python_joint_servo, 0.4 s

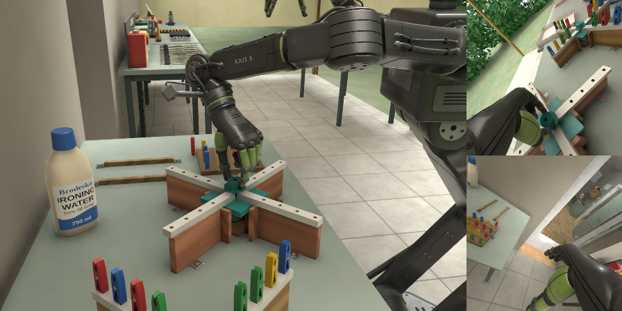R joints 99 81 -46 114 -87 107 -148, 353 -383 383, 0 0 -100, 100 0 0, 96, tips 15 -12 123, 21 106 124, 4 106 125, -13 107 122, -28 104 102. L joints 101 29 -118 66 99 -110 164, 515 314 113, 1 1 -100, 68 -73 0, 14, tips 15 -27 124, 15 -68 125, 7 -43 73, -9 -41 65, -21 -39 59. Torso joints 428. Base. Camera 506 1062 464, 1 -93 -38, -100 -1 0
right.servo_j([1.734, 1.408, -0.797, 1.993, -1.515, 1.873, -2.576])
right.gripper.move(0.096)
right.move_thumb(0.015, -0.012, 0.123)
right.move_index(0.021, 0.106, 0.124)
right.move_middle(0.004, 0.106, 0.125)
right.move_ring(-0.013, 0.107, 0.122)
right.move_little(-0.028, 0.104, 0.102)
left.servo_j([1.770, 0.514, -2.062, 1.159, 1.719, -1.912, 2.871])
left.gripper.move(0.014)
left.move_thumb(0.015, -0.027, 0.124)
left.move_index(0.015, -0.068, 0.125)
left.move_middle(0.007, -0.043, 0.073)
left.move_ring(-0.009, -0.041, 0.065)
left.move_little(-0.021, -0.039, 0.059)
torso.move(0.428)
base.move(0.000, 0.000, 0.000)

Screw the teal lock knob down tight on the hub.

left.servo_j([1.854, 0.592, -2.123, 1.452, 1.515, -1.768, 2.600])
left.gripper.move(0.000)
left.move_thumb(0.017, -0.042, 0.119)
left.move_index(0.018, -0.051, 0.120)
left.move_middle(0.007, -0.043, 0.069)
left.move_ring(-0.010, -0.041, 0.061)
left.move_little(-0.020, -0.040, 0.055)
